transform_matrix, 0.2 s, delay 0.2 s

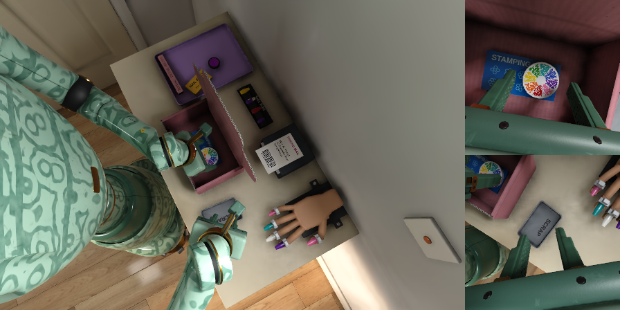R 406 -153 164, 16 29 -94, 86 -51 -1, 37. L 392 44 60, 37 9 -92, 24 -97 0, 72. Base. Camera 430 -154 897, 4 21 -98, 98 -22 0
right matrix: 0.478 0.863 0.163 0.406 0.813 -0.505 0.290 -0.153 0.332 -0.006 -0.943 0.164; gripper: 0.037
left matrix: 0.896 0.241 0.373 0.392 0.222 -0.971 0.094 0.044 0.384 -0.001 -0.923 0.060; gripper: 0.072
base: 0.000 0.000 0.000

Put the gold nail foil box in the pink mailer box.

right matrix: 0.478 0.863 0.163 0.406 0.813 -0.505 0.289 -0.153 0.332 -0.006 -0.943 0.164
left matrix: 0.920 0.089 0.382 0.379 0.083 -0.996 0.033 0.084 0.383 0.002 -0.924 0.122; gripper: 0.075
